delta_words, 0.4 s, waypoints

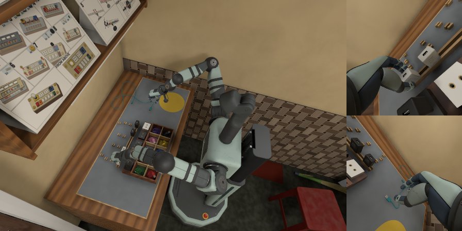R -26 1062 870, -1 100 0, -98 -1 22, 11, tips 13 23 104, 13 57 105, 5 36 62, -8 33 56. L -207 1158 483, 0 100 1, 96 0 -28, 33, tips 12 -17 105, 20 -62 105, 5 -62 105, -8 -34 56. Base. Camera 1224, 8 81 58, 99 -10 0

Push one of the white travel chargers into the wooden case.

R right 0 open 1t500500500i500501500m500500499r500500500 L right 0 close 28t501490500i500509500m501508500r500500500 B500500500
